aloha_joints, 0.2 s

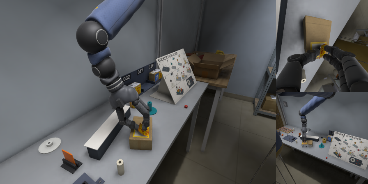R joints 87 18 -123 91 -68 20 -32, 616 -89 95, -44 -7 -89, -87 -20 45, 10, tips 0 -18 177, 15 15 178, -15 15 178. Torso joints 910. Base. Camera 487 318 458, 28 -85 -45, -95 -30 -3
[1.516, 0.316, -2.146, 1.589, -1.195, 0.343, -0.552, 0.06, 0.000, -0.018, 0.177, 0.015, 0.015, 0.178, -0.015, 0.015, 0.178, 0.910, 0.000, 0.000, 0.000]

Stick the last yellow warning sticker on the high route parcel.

[1.517, 0.317, -2.147, 1.593, -1.194, 0.335, -0.547, 0.06, 0.000, -0.017, 0.177, 0.015, 0.015, 0.178, -0.015, 0.015, 0.178, 0.910, 0.000, 0.000, 0.000]
